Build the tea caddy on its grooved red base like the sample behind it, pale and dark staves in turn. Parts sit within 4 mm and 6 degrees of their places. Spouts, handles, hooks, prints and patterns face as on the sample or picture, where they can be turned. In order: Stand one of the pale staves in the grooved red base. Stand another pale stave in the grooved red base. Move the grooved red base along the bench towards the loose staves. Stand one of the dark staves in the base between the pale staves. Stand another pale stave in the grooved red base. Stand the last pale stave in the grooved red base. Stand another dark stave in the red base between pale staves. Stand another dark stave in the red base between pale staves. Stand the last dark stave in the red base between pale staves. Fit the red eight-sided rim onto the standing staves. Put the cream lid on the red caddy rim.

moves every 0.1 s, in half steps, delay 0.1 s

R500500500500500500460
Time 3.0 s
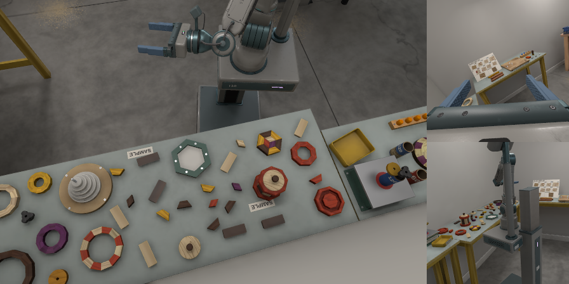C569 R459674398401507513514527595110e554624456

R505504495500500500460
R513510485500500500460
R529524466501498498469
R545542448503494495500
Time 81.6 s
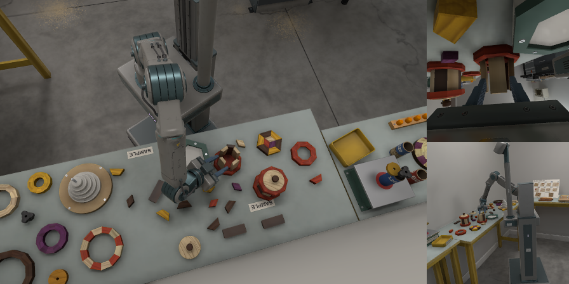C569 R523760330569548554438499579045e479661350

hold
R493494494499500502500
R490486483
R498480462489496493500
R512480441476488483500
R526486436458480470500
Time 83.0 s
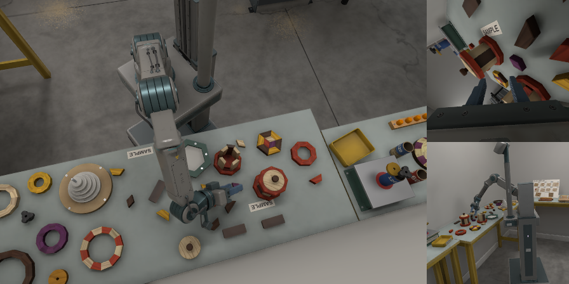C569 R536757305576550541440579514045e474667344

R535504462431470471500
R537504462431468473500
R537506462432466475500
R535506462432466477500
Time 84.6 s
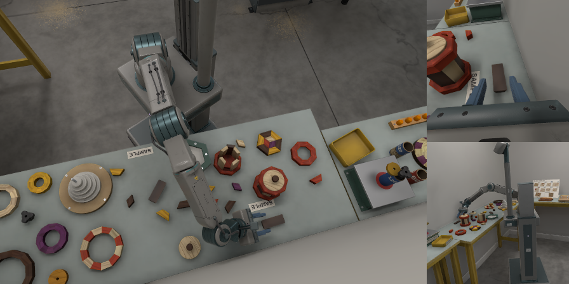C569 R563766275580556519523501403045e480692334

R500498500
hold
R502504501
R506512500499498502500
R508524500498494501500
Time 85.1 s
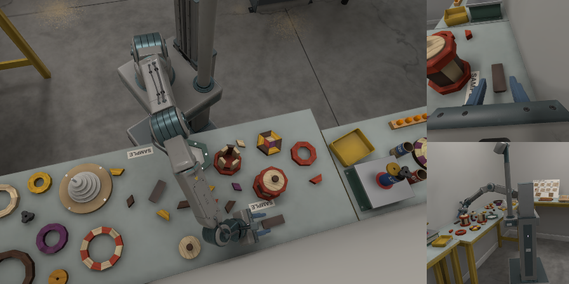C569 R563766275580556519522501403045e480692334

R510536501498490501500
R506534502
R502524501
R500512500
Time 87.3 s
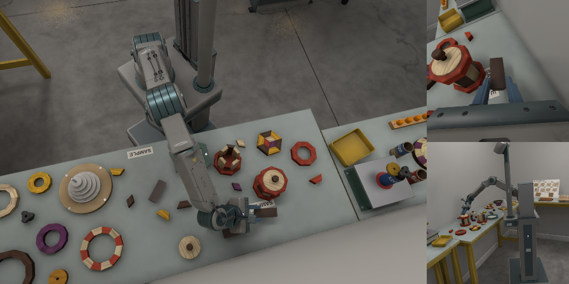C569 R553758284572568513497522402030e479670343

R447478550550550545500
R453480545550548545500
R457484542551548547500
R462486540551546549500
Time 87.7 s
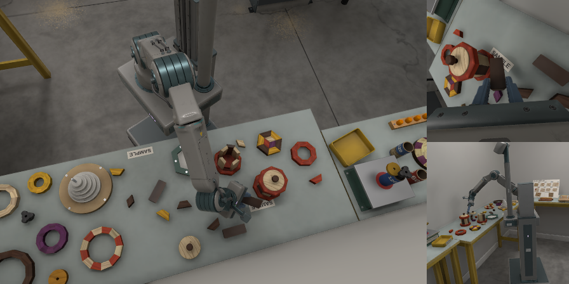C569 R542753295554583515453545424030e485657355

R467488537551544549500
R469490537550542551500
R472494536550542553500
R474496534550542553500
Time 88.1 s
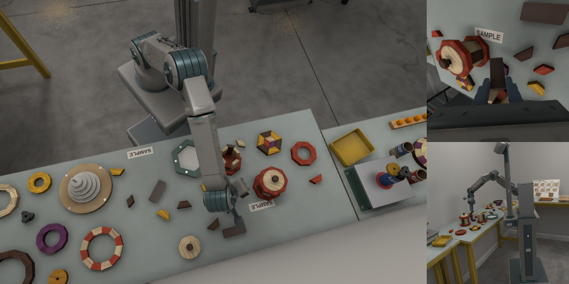C569 R534750303532589533418543463030e493658359

R477498537548542552500
R478500542543538547500
R483506549535530540500
R489508549525522530500
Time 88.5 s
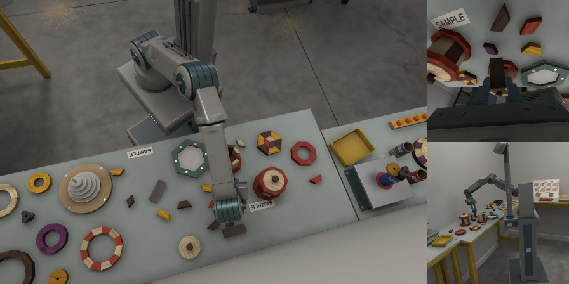C569 R529749310513582556401515501030e499666356

R495510542514512516500
R498506529507504506500
hold
R501500502
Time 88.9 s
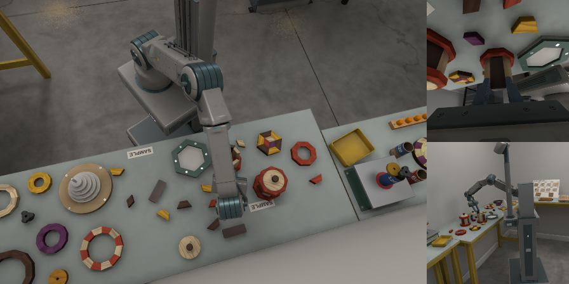C569 R528751319508576565401500512030e502667357

hold
hold
R500504506
R501508513498500501500
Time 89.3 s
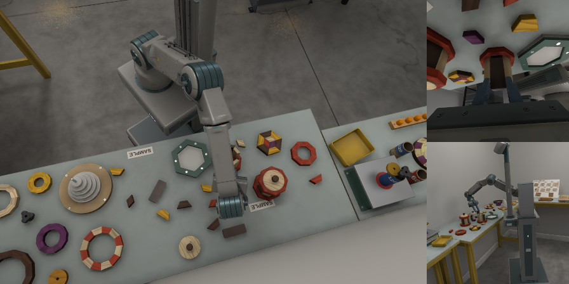C569 R528751319508576565401500512030e502667357

R502514515
R502516515495500503500
R503522513493500502500
R501524511491500502500
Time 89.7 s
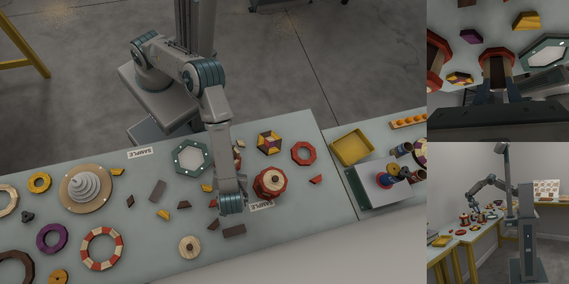C569 R529754322507577563401499512030e503665359

R500526506494500500500
R501526502496500501500
R499522502
R499526502
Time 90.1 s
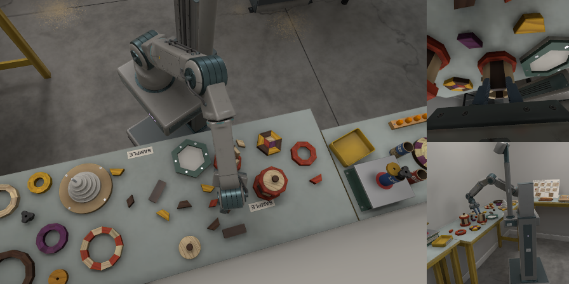C569 R529758323506579560401498512030e505665360

hold
hold
hold
R499518502
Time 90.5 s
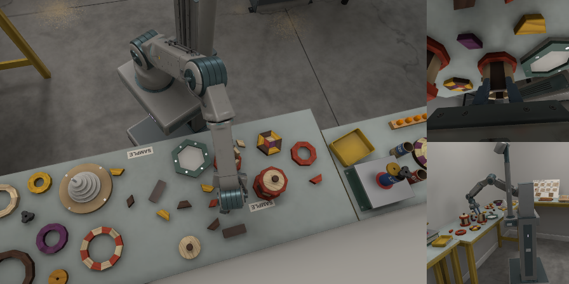C569 R529759323506579561401499512030e505666359

R500510500
R500502500
hold
hold
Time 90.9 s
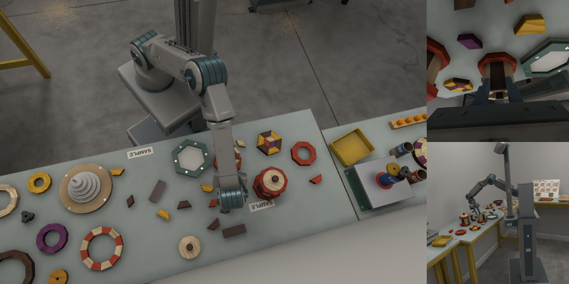C569 R529759323506580560401499512030e505665360

hold
R500500500500500500500
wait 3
R500500500500500500515
hold
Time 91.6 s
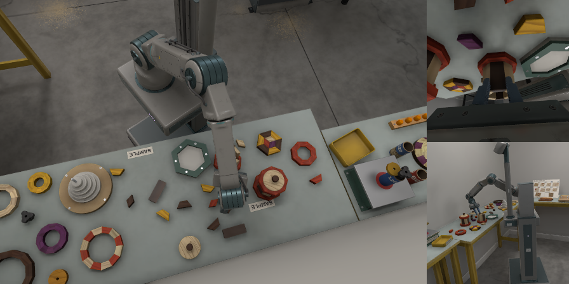C569 R529759323506580560401498512030e505665360

hold
R493494494
R485486486498502499500
R458482478488506492500
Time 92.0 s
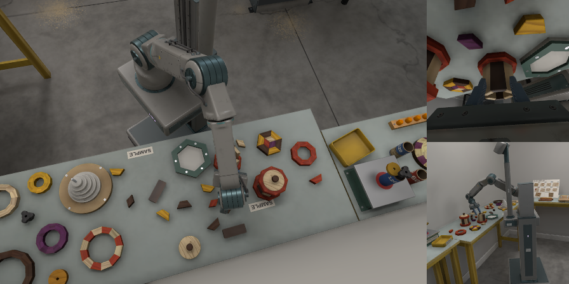C569 R528758323506580560401498512045e504665360

R431486479473510484500
R411492484452518479500
R411500486436526476500
R412504487426532484500
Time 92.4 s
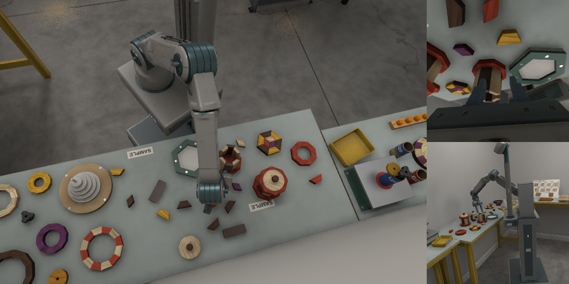C569 R516756319518588543402511519045e495653365

R411508486422536496500
R412510487425534511500
R414510487430534522500
R424510490438528529500
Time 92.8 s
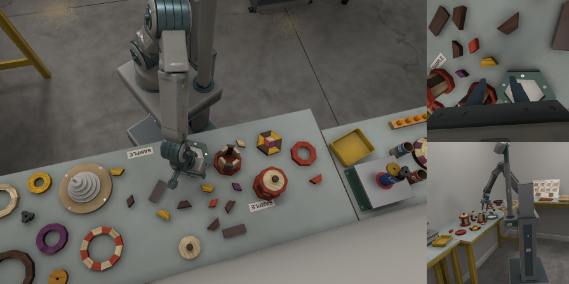C569 R498757316526596486409529530045e480635383

R434510492449524534500e458488509
R439508494457520536500
R442510493453518543500
R436514493449518550500
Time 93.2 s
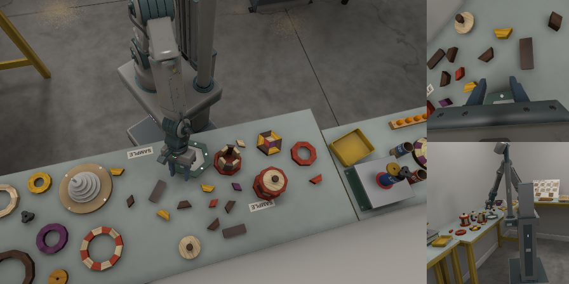C569 R483759315499586449409521536045e472632387

R435520495456514548500
R441524494467508539500
R456526494479504523500
R476524496491502510500
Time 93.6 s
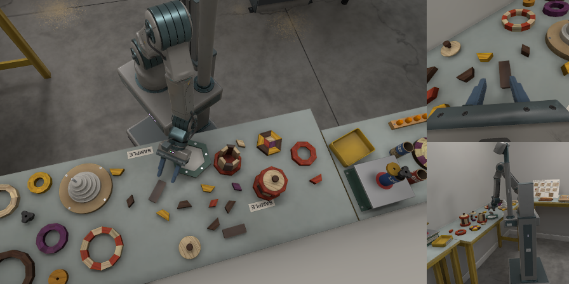C569 R470763314469562427409503541045e483640375

R490514497
hold
hold
hold
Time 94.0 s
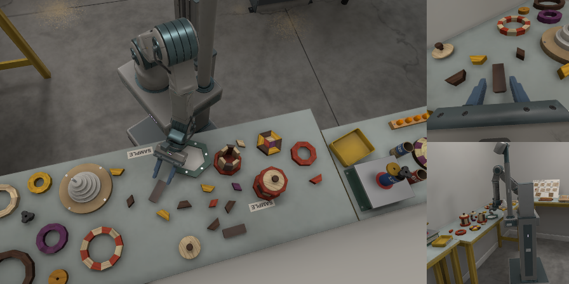C569 R467766313466557425409500542045e485645369

R499506498
R495514495
R495528495499500502500
R495536495
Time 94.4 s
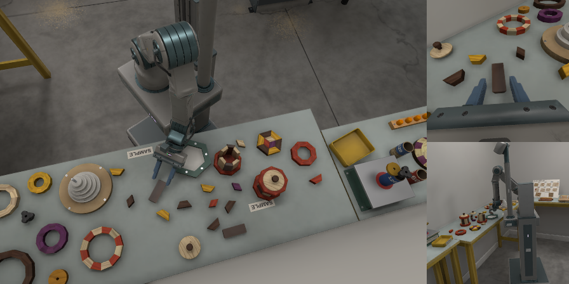C569 R466768312466557425409500542045e486646368

R499532498
R498522499
hold
R500504500
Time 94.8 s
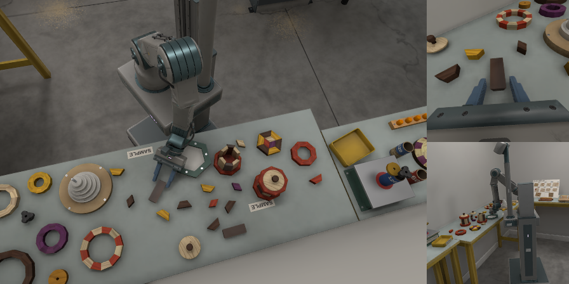C569 R466774312466557425409500542045e488652362

R500500500
hold
hold
hold
R500500500500500500472
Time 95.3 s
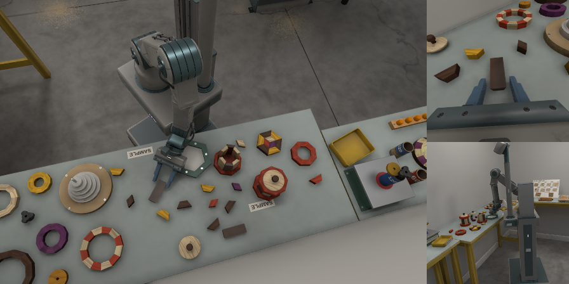C569 R466774312466557425409500542045e488652362

hold
hold
hold
R500492500
R502478499e498480522
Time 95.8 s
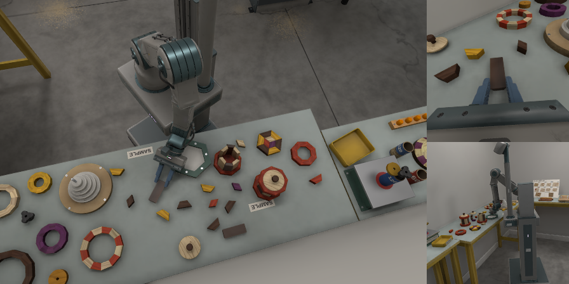C569 R466774312466557425409500542030e488652362

R513456497501504490500e486454546
R532436496503512474500
R549430497504520454500
R560438502508526434500
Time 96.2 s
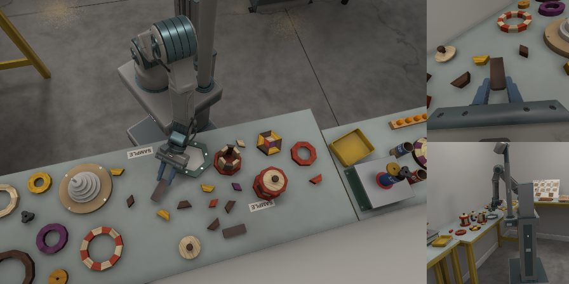C569 R471764311469562428412510547030e484644370

R564450509513528423500
R564460515520526418500
R555470519524522426500
R540480519524516442500
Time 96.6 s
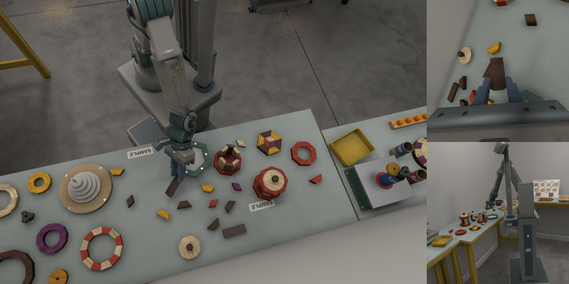C569 R484754313495579439440546565030e470631387

R531486517523514454500
R528488518524512459500
R531488523534516451500
R535488530545522442500e460500495
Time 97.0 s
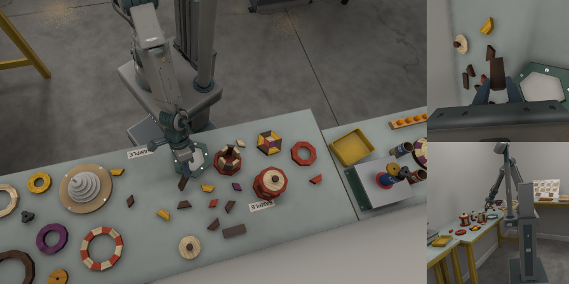C569 R491751317517587453464550579030e462628392

R540488536552526437500e465504484
R537490541558528439500e472510474
R540496550559528443500
R546500560555526449500
